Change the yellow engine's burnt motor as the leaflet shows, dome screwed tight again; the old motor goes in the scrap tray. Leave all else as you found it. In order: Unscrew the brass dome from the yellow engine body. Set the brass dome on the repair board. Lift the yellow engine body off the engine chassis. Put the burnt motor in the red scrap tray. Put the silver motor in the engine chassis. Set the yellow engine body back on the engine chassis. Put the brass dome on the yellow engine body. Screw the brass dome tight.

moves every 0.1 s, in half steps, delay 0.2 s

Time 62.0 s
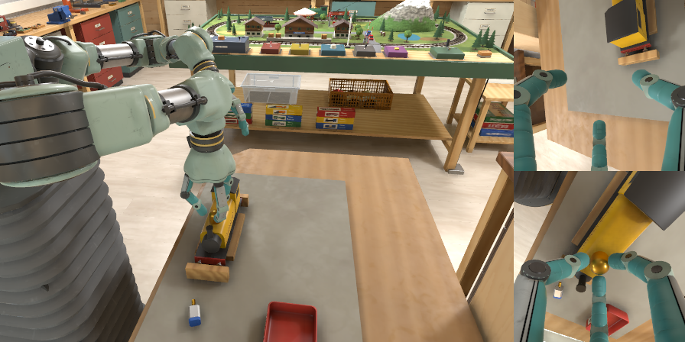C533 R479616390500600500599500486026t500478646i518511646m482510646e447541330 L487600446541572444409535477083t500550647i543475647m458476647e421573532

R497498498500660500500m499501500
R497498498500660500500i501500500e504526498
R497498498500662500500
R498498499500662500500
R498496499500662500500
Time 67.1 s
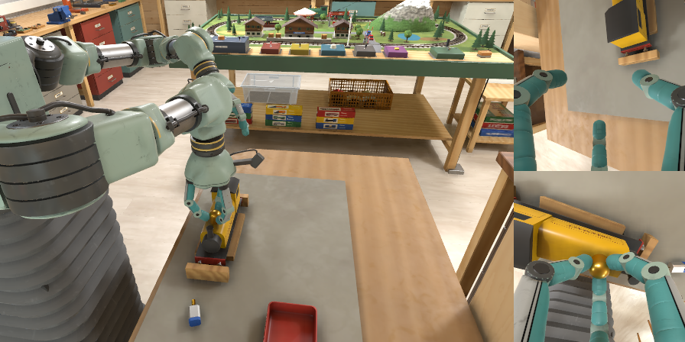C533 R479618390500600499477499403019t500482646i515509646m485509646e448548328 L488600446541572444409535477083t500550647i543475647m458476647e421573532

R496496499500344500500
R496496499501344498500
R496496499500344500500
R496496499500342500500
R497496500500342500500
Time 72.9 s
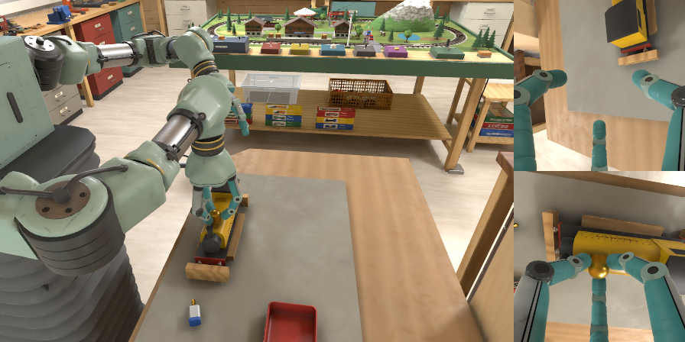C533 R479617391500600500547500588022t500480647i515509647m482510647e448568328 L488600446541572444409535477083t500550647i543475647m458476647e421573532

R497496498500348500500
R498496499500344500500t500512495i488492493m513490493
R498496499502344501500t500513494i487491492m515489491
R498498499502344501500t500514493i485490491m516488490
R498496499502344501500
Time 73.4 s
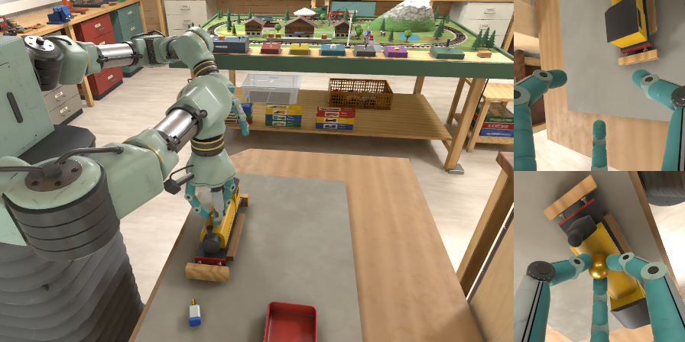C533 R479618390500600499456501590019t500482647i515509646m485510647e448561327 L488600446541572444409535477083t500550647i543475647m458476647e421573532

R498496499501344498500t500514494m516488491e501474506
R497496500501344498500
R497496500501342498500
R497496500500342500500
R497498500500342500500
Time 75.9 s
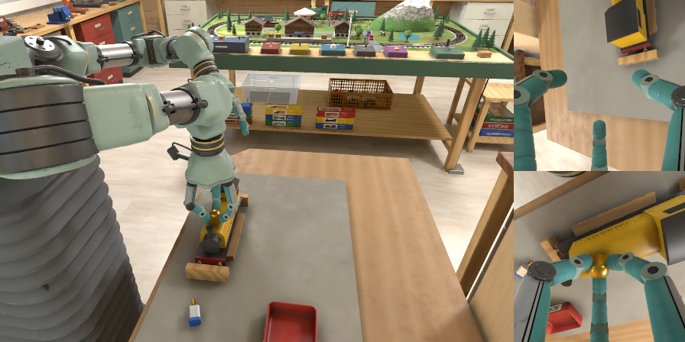C533 R479617390500600500588500548019t500482647i515509646m485509647e447539331 L488600446541572444409535477083t500550647i543475647m458476647e421573532

R497496498500502500500t500505498i495496498m506495498
R497492498500506500500t500499500i499500500m500501500
R497488498500534500500t500498500i501501500m499501500
R498484499500580500500t500497500i502501499m498502499
R498484499501622498500t500496500i503501499m497502499
R498490499501646498500t500496500i504502500m497502500
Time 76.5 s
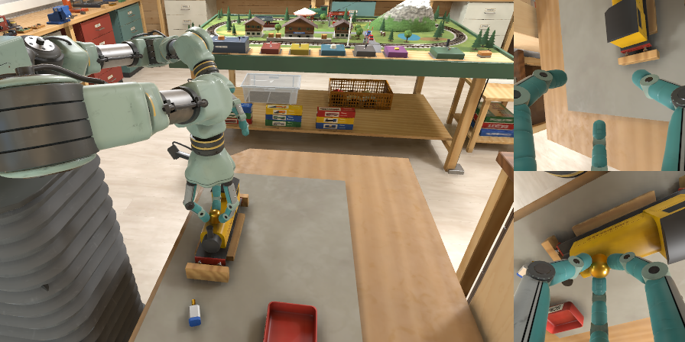C533 R479617390500600500590500544023t500481647i516510647m483510648e447539331 L488600446541572444409535477083t500550647i543475647m458476647e421573532

R497494498500656500500i503501501e504522495
R497498498500660500500m499501500
R498498499500660500500
R497498500500660500500
R496498499500660500500
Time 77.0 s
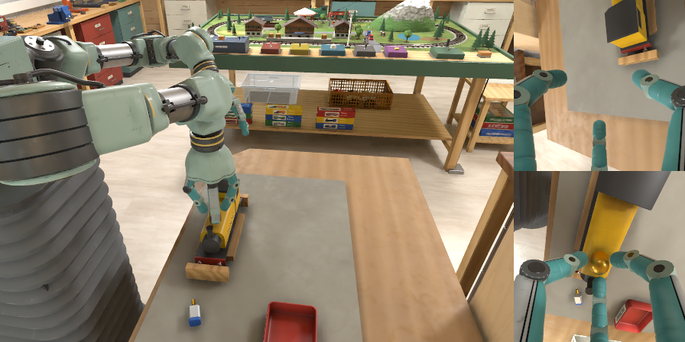C533 R479615390500600500589500455031t500476647i520511647m480512647e447541330 L488600446541572444409535477083t500550647i543475647m458476647e421573532

R497496498500660500500
R497498498500662500500
R498498499501662498500
R497498498498662499500
R498496499498660499500e502528497
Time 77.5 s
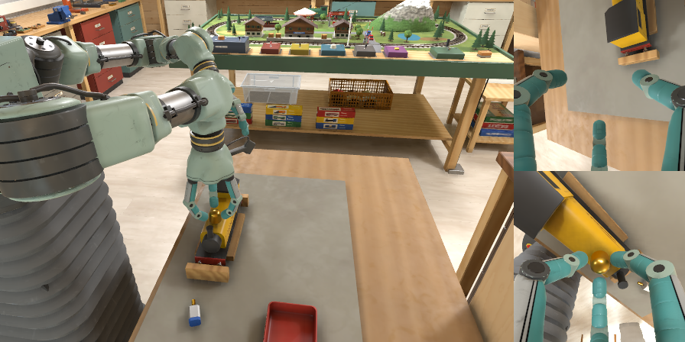C533 R479615390499600500501500400031t500476647i520511647m480512647e447544329 L488600446541572444409535477083t500550647i543475647m458476647e421573532

R497498498500660500500
R498498499500660500500
R497498498500660500500
R497498498500660500500
R497496498500660500500
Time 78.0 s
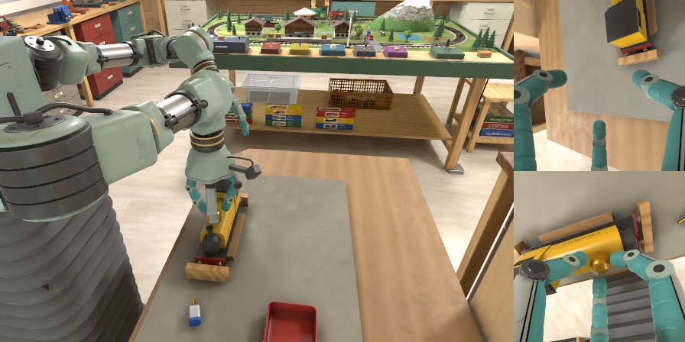C533 R479615390500600500411500454031t500476647i520511647m480512647e448549327 L488600446541572444409535477083t500550647i543475647m458476647e421573532

R497498500500660500500
R497498500500662500500e504540505
R497498500500662500500
R497498498500662500500
R497498498500660500500
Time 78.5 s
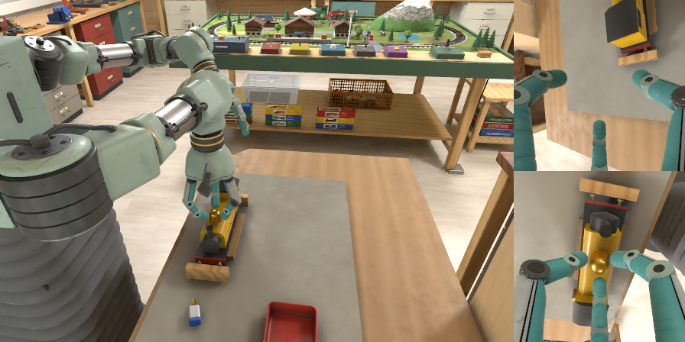C533 R479615390500600500418500558031t500476647i520511647m480512647e448555327 L488600446541572444409535477083t500550647i543475647m458476647e421573532

R497500498500660500500
R498502499500660500500
R498506499500640500500
R498508499500604500500
R497508498500564500500
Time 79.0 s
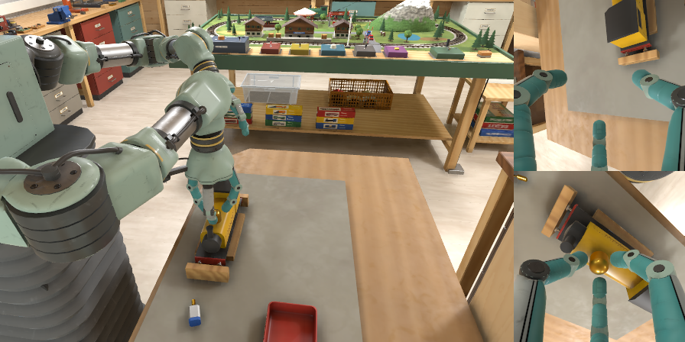C533 R479616390500600500514500599031t500476647i520511647m480512647e448563327 L488600446541572444409535477083t500550647i543475647m458476647e421573532

R497506498
hold
hold
hold
hold
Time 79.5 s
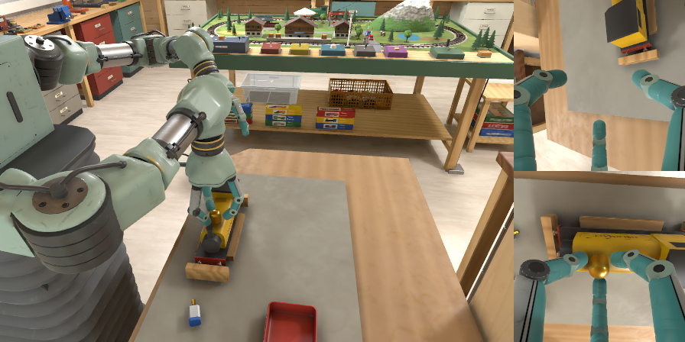C533 R479617390500600500559500581031t500476647i520511647m480512647e448567328 L488600446541572444409535477083t500550647i543475647m458476647e421573532

Rt500506500i495497500m505497500
R498496499500498500500
R498496499500496500500t500506500i495497500m505497500
R498496499500490500500t500506500i495497500m505497500
R497498498500468500500t500504498i496498498m504497498
R497498498500440500500t500508495i490494494m510494494
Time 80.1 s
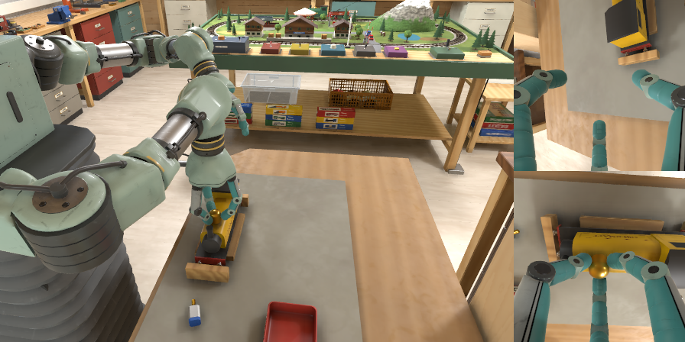C533 R479617390500600500558500582022t500481648i516509647m483510647e448567328 L488600446541572444409535477083t500550647i543475647m458476647e421573532

R498498499500402500500t500513493i484491490m517491490
R498498499500374500500t500514493i484490490m517491490e502476501
R498496499501356498500
R498496499501348498500
R498496499500344500500
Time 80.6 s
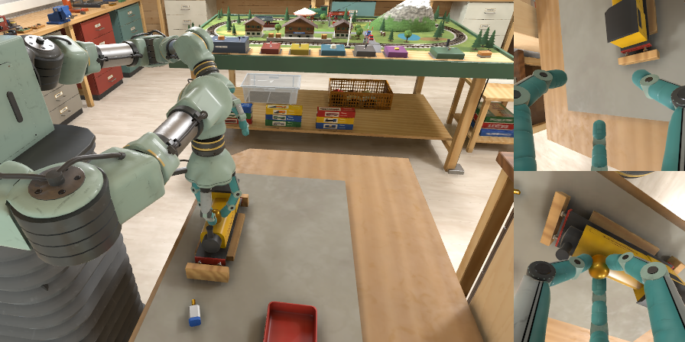C533 R479618390500600500507500600019t500482646i515508646m485509646e448564327 L488600446541572444409535477083t500550647i543475647m458476647e421573532

R498496499500344500500
R497496500500344500500
R497496500500344500500
R497496500500342500500
R497496500500342500500
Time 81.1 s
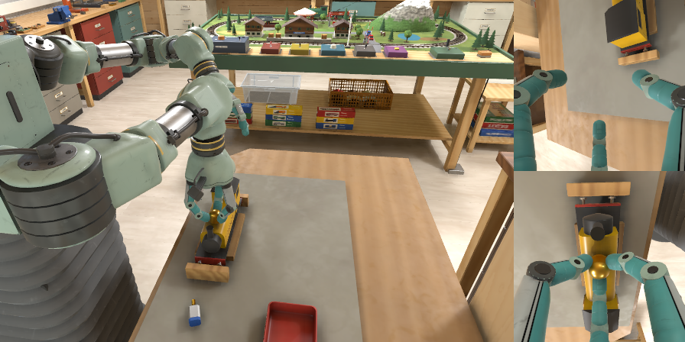C533 R479618390500600500417500555019t500483646i515508646m485509646e448557327 L488600446541572444409535477083t500550647i543475647m458476647e421573532

R498496499500342500500
R497496498502344501500
R496496499502344501500e500482507
R497496498502344501500
R497496498500344500500
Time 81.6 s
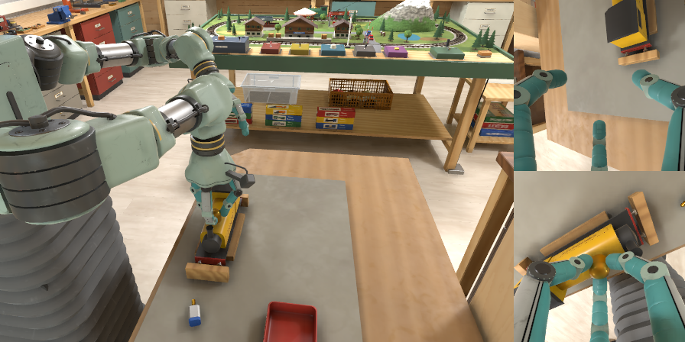C533 R479618390500600499412500453019t500483646i515508646m485509646e448550328 L488600446541572444409535477083t500550647i543475647m458476647e421573532

R497496498501342498500
R497496498501342498500
R497498498500344500500
R498498499500344500500
R498496499500344500500
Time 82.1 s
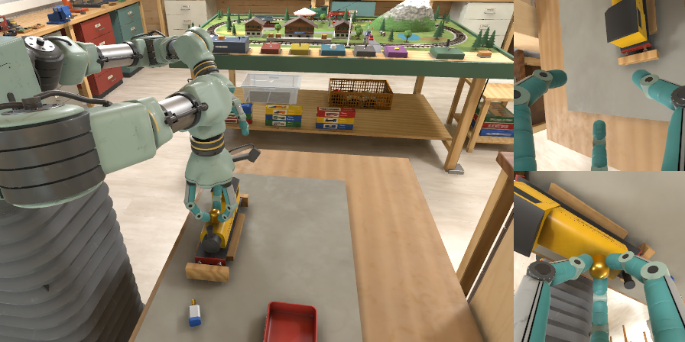C533 R479617390500600500499500400019t500483646i515508646m485510646e447545329 L488600446541572444409535477083t500550647i543475647m458476647e421573532

R498496499500344500500m515490492
R497496498500344500500
R497496498500342500500
R496498499500342500500
R497498500500342500500
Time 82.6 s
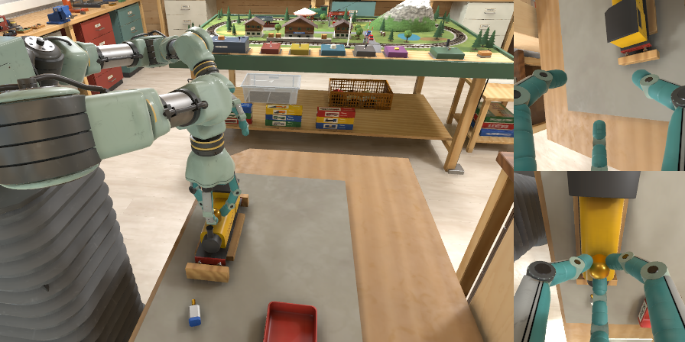C533 R479617390500600500587500451019t500483646i515508646m485509646e447541330 L488600446541572444409535477083t500550647i543475647m458476647e421573532

R498496499500352500500
R498492499500392500500
R497490498500438500500
R497490498500474500500
hold
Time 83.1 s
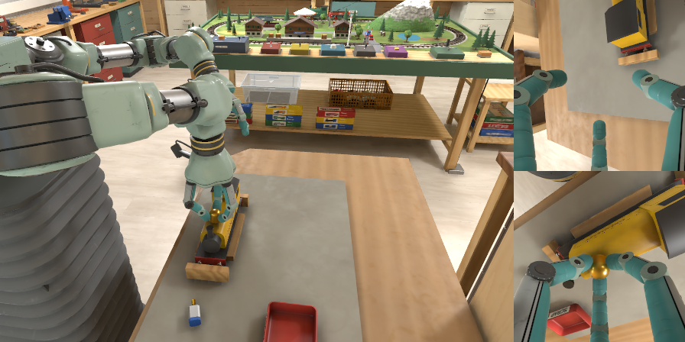C533 R479617390500600500591500543019t500483646i515508646m485509646e446539331 L488600446541572444409535477083t500550647i543475647m458476647e421573532

hold
hold
hold
R500474497500510500500t500513494i484492491m515489491
R505456494500524500500
R522456484500554500500
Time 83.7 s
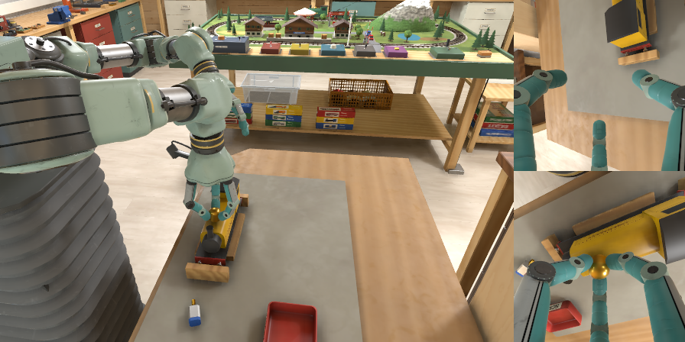C533 R479616390500600500587500549019t500483646i515508646m485509646e446538331 L488600446541572444409535477083t500550647i543475647m458476647e421573532

R538472471500586500500
R555492461500612500500e505522496
R562504456500626500500i485490492m517491491
R566510454500630500500
R566510454500632500500
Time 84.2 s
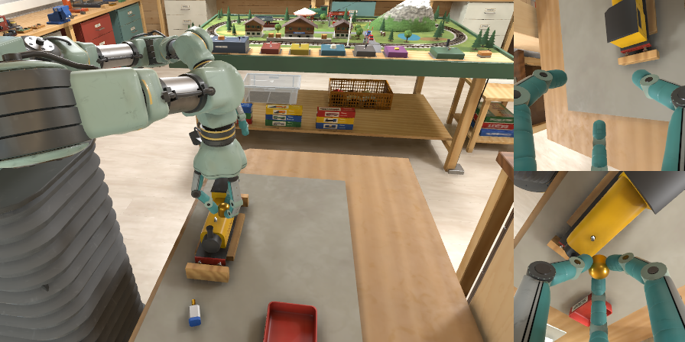C533 R486611386500600500600500503019t500483646i514509646m484508646e446536330 L488600446541572444409535477083t500550647i543475647m458476647e421573532

R566510454498632499500
R564512455500634497500
R563524457500634497500
R558544458501630498500
R543574467500608500500
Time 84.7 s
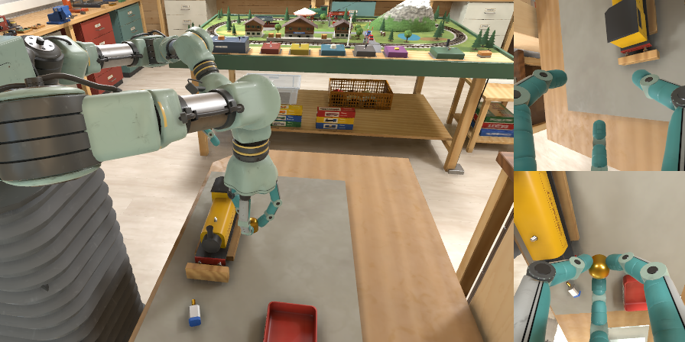C533 R500614378499600500563500423019t500483646i515509646m484508646e447542331 L488600446541572444409535477083t500550647i543475647m458476647e421573532

R525598479500584500500
R510600490498556499500
R501586496500538497500
R497564498i485490491m517492491
R496544499
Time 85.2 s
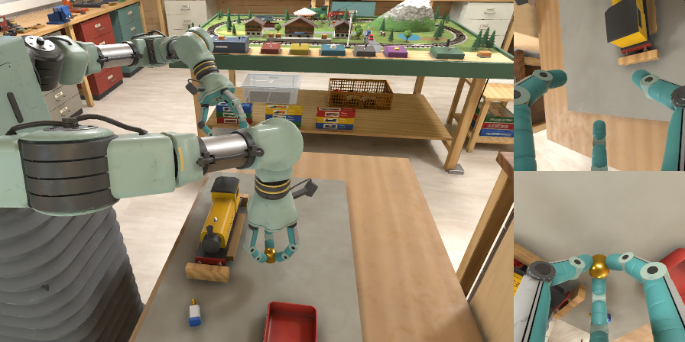C533 R507630373499600500504500400019t500483646i515509646m484508646e449554335 L488600446541572444409535477083t500550647i543475647m458476647e421573532

R497526498
hold
R496502499500500500500
hold
R496496499
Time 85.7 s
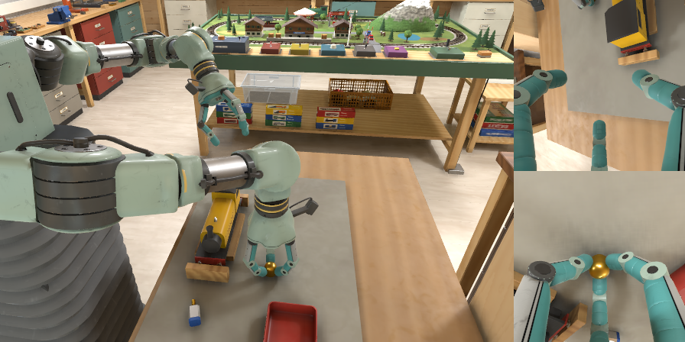C533 R507638373500600500498500400018t500483646i515508646m485509646e450560335 L488600446541572444409535477083t500550647i543475647m458476647e421573532

hold
Rt500506497i492495496m508495496
Rt500501500i499500500m501500500
R497494498t500499500i501501500m499501500 L497496483500504503500
Rt500497500i502501500m498501500 L499496460500510507500
R497482498t500496499i503501499m497502499 L499498426501518513500
R497460498t500492500i507504500m493504500 L498500393503524520500
R494428495503502500500i507504500 L495506366508530523500
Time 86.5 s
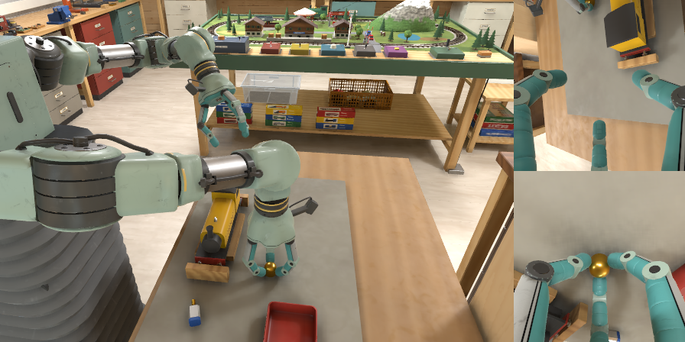C533 R507637373500600500498500400024t500480647i517510647m483510647e450560335 L488600443538573443408533480083t500550647i543475647m458476647e423574531

R488396489508502499500 L492512351515534528500
R476388475522506496500t500498500i502502500 L488520346522534528500
R460400456541510495500 L484526351526532529500
R448424445553514494500 L481528368527526524500
R443444439560514496500 L483526394525520520500
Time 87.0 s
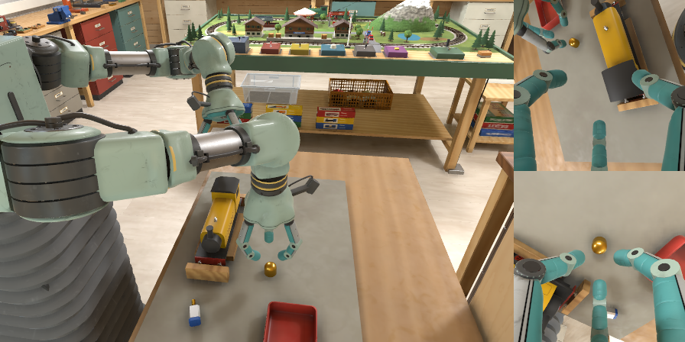C533 R506622371501600506496506400039t500472647i524514647m476514647e448551329 L487603416512582443401516502083t500550647i543475647m458476647e445576511

R448460445555514495500 L487518429518514513500
R457470457546510498500 L492510463
R469478471531508498500
L497500498
L499498502500500500500
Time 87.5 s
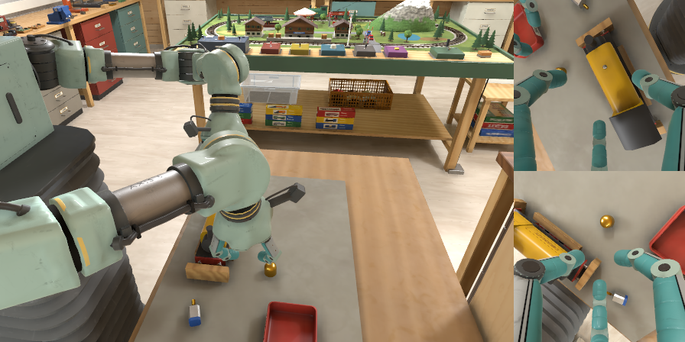C533 R497613362506592538489539408040t500472647i524514647m476514647e436553299 L484607399497589454401504515083t500550647i543475647m458476647e459572489

hold
hold
hold
L496522499
L496546499
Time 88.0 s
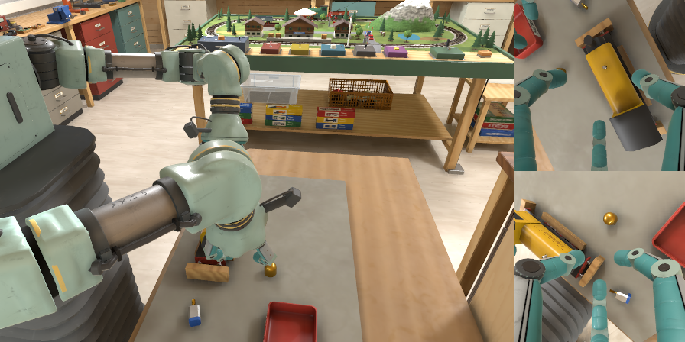C533 R495611360507589545487545412040t500472647i524514647m476514647e433555294 L484608399496589455401503515083t500550647i543475647m458476647e459572489

L494574501500498500500
L496584502
L496578502e488552499
L497562500e491544496
L497538500e495530494
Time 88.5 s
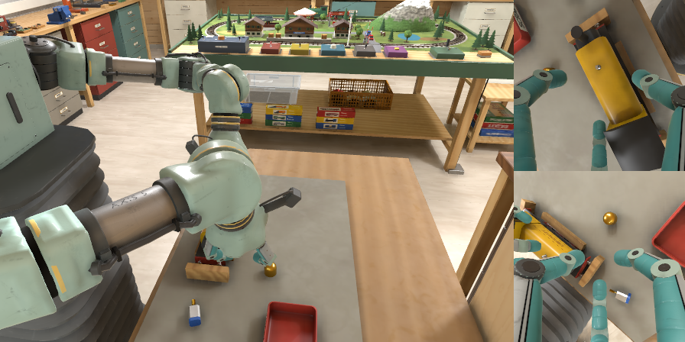C533 R495611360507589545487545412040t500472647i524514647m476514647e433555294 L484619399496589455401503515083t500550647i543475647m458476647e458578489

hold
hold
L497500500
hold
hold
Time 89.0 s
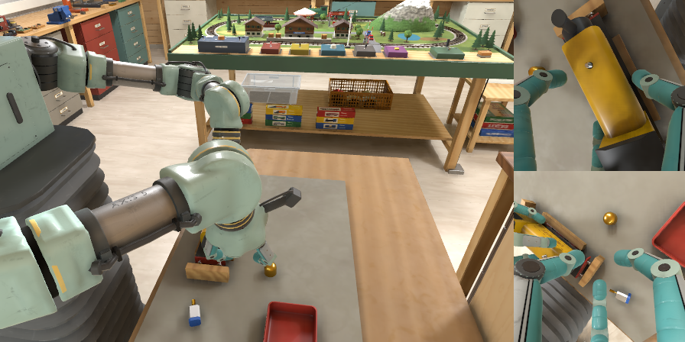C533 R495611360507589545487545412040t500472647i524514647m476514647e433555294 L484626399496589455401503514083t500550647i543475647m458476647e456583489

Lt500495500i496502500m504502500
hold
Lt500495500i496502500m504502500
Lt500495500i496503500m504503500
Lt500495500i496503500m504503500
Lt500499500i496503500m500501500
Li495502500m499500500
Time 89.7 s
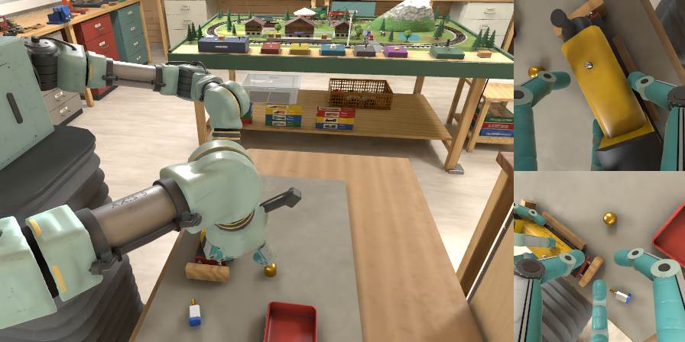C533 R495611360507589545487545412040t500472647i524514647m476514647e433555294 L484626399496589455401503514073t500544647i538478647m462478647e456583489

Li495502500
Li495502500
Li495503500
Li496503500
Li499501500m501501500
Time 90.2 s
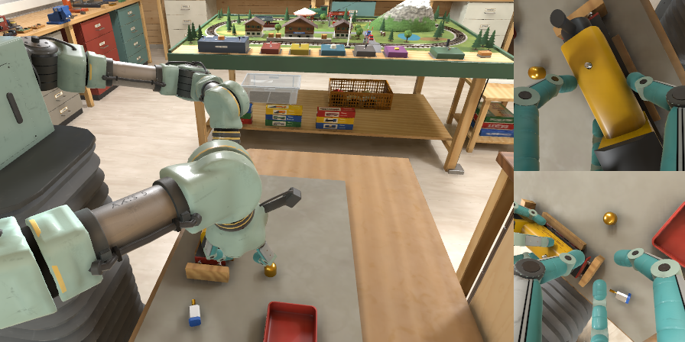C533 R495611360507589545487545412040t500472647i524514647m476514647e433555294 L484626399496589455401503514066t500543647i531482647m462478647e456583489

Lt500492498i493504497m508505498
Lt500486497i486509495m516509496
Lt500482495i481512492m520513494
Li484512494m514509496
Lt500480495i487514494m509510497
Lt500481495i491515495m506510497
Li492516495m506511498
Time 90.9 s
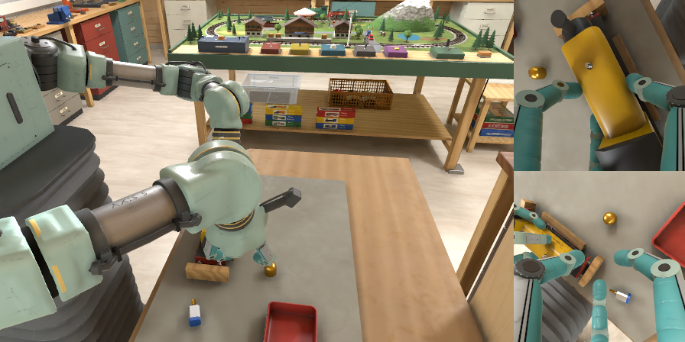C533 R495611360507589545487545412040t500472647i524514647m476514647e433555294 L484626399497589454401504514052t500541646i521482645m474481645e456583489

Li492517495
Li493518494m505512497
hold
L497496500i494518494m504512497
L498482499
L497466500i495519495m503511498
L498444499
L500428503500498500500
L520416517501492498500i496519495m502511498
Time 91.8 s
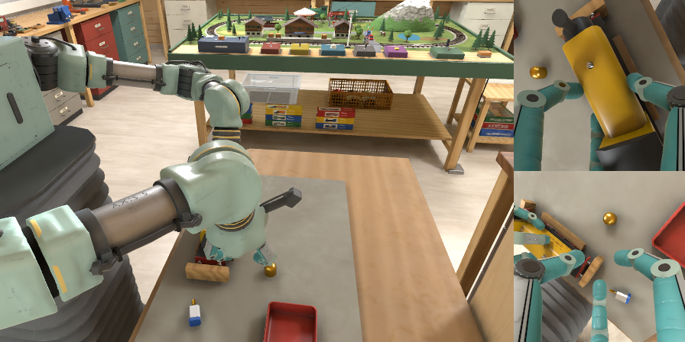C533 R495611360507589545487545412040t500472647i524514647m476514647e433555294 L484624399497589454401503514051t500543646i521484645m474482645e457582489

R495496504 L544418539503486500500
R488496521503500500500 L576442565503478500500i496518495m501512497
R478494544506500499500 L600472584503474500500
R466492574508500499500 L613494596501470498500
R457490597510500500500 L620506604501468498500
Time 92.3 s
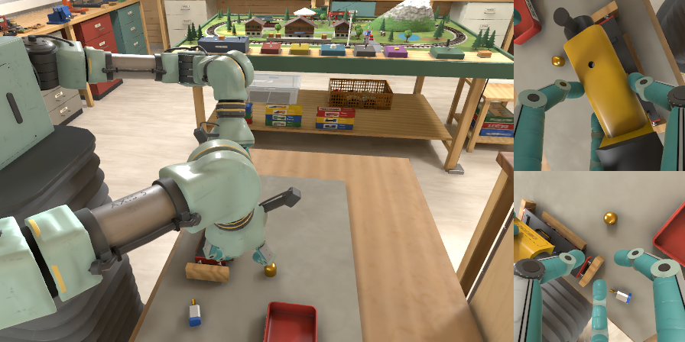C533 R495611361507589545487546412040t500472647i524514647m476514647e433555294 L490610404500589455400504508051t500543647i521485645m474483645e458573491

R450494614511500498500 L621512602500468497500i497517495m500512497
R447502622511500498500 L618524600500468497500e497512500
R447522617511500498500 L598552583500472497500e497530493
R452536604511500498500 L572582564500478497500e498546489
R462542581 L542590538500486497500
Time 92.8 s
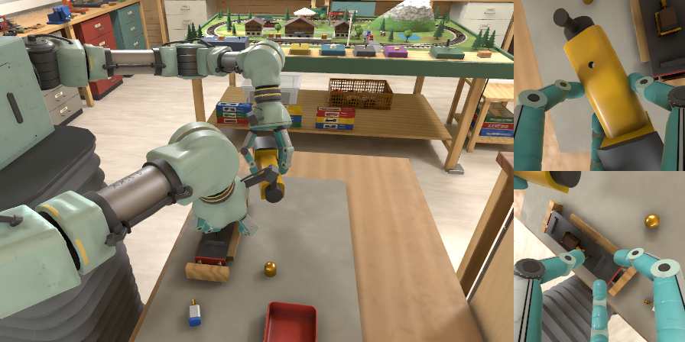C533 R487610379508586550487551415040t500472647i524514647m476514647e435557297 L514612423509589456401504487051t500544647i521485645m474484645e456571496

R472540556508500499500 L519580518501492498500
R481526533 L504550505
R489512515503500500500
L497506498
hold
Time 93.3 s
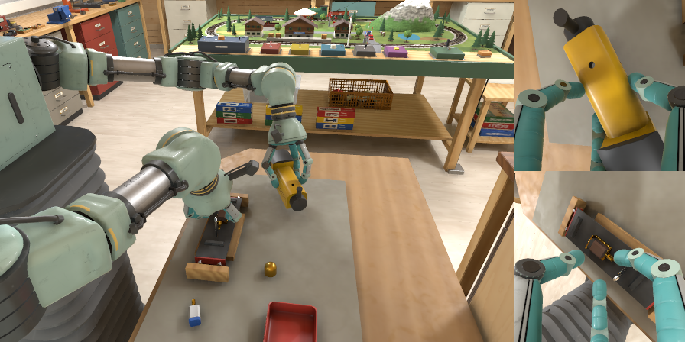C533 R481618395508583555488556418040t500472647i524514647m476514647e439564303 L524627432514589457403505477051t500544647i521485645m473484645e455579495

hold
hold
R499512514
R502526528500498500500
R504538542
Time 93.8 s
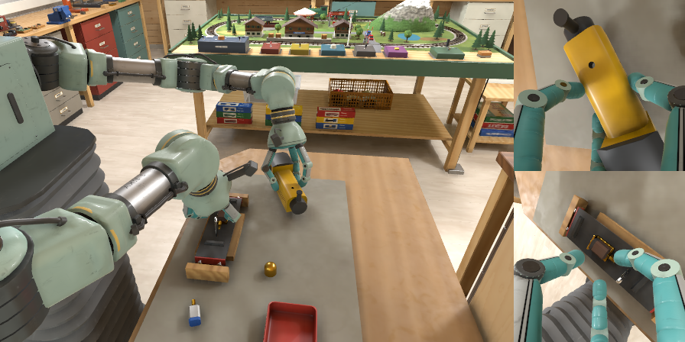C533 R480618396508583555488556418040t500472647i524514647m476514647e439565303 L524628432515589457403505477051t500544647i521485645m473484645e455580495

R507540545 L497496500
R505536538
R503528527
R499516514
hold
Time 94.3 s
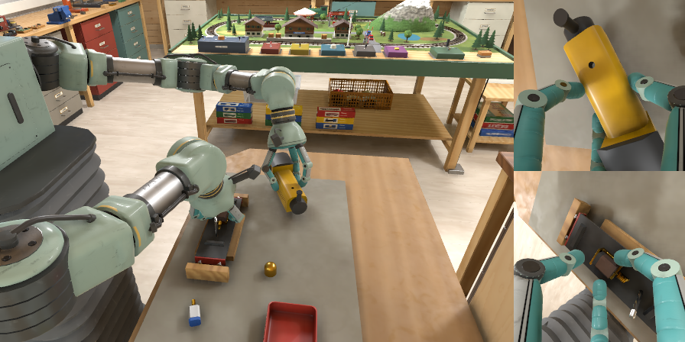C533 R481626404507583555488556418040t500472647i524514647m476514647e442569310 L524628432515589457403505477051t500544647i521485645m473484645e455580495

hold
hold
hold
Ri493496501m506496501
Ri491494499m510494499
Ri490494498m510494498
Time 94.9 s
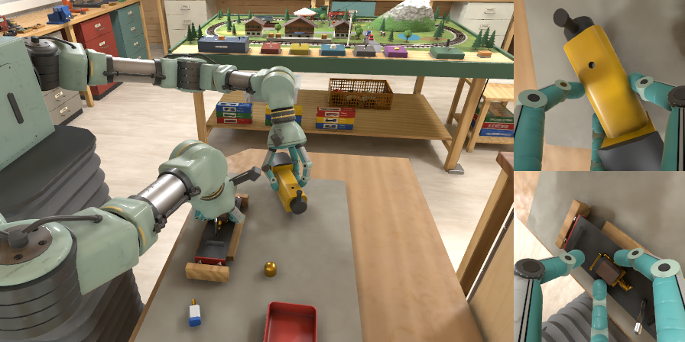C533 R482628405507583555488556418039t500472647i524514647m476514647e442571311 L524628432515589457403505477051t500544647i521485645m473484645e455580495

Ri489493496m512493496
Ri489494496m513493495
Ri488495496m513493494
Rm513495494
hold
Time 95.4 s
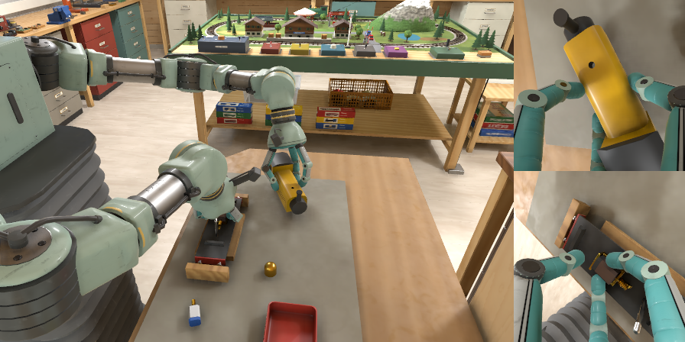C533 R482628405507583555488556418027t500472647i517508647m483508647e442571311 L524628432515589457403505477051t500544647i521485645m473484645e455580495

hold
R498474503
R500450500500502500500
R504418491496510502500
R511404471492522504500
R526422433487544508500
